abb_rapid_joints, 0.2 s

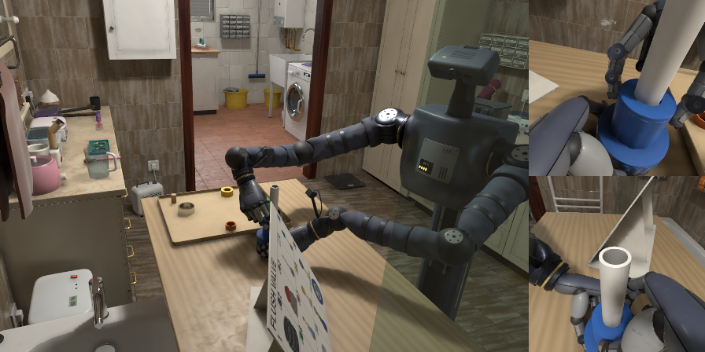R joints 62 35 -41 60 99 -89 -26, 598 -213 104, -41 32 -85, 62 79 0, 49, tips 16 15 124, 24 79 125, 6 79 125, -9 40 63, -21 39 57. L joints 63 4 -85 77 20 -46 115, 595 -197 20, 8 -70 -70, -99 -12 1, 70, tips 16 -8 124, 24 -92 126, 8 -93 125, -10 -43 56, -22 -42 50. Torso joints 672. Base. Camera 1275 635 727, -55 -73 -40, -81 59 4
T_ROB_R: MoveAbsJ [61.8,35.1,-41.0,59.7,99.0,-89.2,-25.8], vmax, fine, tool0;
T_ROB_R: g_MoveTo 48.8;
T_ROB_R: Set_thumb [15.6,15.4,124.1];
T_ROB_R: Set_index [23.6,79.4,125.2];
T_ROB_R: Set_middle [6.0,79.0,124.7];
T_ROB_R: Set_ring [-9.4,39.9,62.9];
T_ROB_R: Set_little [-21.0,38.9,56.8];
T_ROB_L: MoveAbsJ [62.8,3.9,-84.7,77.2,20.1,-46.2,114.6], vmax, fine, tool0;
T_ROB_L: g_MoveTo 69.8;
T_ROB_L: Set_thumb [16.1,-7.5,124.3];
T_ROB_L: Set_index [23.8,-91.5,126.0];
T_ROB_L: Set_middle [7.5,-93.2,125.1];
T_ROB_L: Set_ring [-9.9,-43.1,55.5];
T_ROB_L: Set_little [-21.8,-41.7,50.4];
Set_torso [671.6];
Set_base [0.0,0.0,0.0];

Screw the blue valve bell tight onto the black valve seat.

T_ROB_R: MoveAbsJ [58.3,38.5,-39.6,67.2,97.4,-83.3,-17.5], vmax, fine, tool0;
T_ROB_R: g_MoveTo 33.5;
T_ROB_R: Set_thumb [17.6,45.2,117.1];
T_ROB_R: Set_index [22.5,63.4,123.2];
T_ROB_R: Set_middle [6.0,63.0,121.7];
T_ROB_R: Set_ring [-10.0,39.9,59.9];
T_ROB_R: Set_little [-20.1,39.7,54.7];
T_ROB_L: MoveAbsJ [62.7,3.6,-84.9,77.0,19.6,-46.4,114.6], vmax, fine, tool0;
T_ROB_L: g_MoveTo 55.0;
T_ROB_L: Set_thumb [16.2,-53.5,113.3];
T_ROB_L: Set_index [23.9,-70.7,126.0];
T_ROB_L: Set_middle [5.4,-65.2,120.2];
T_ROB_L: Set_ring [-10.1,-42.9,55.6];
T_ROB_L: Set_little [-21.4,-41.2,51.3];
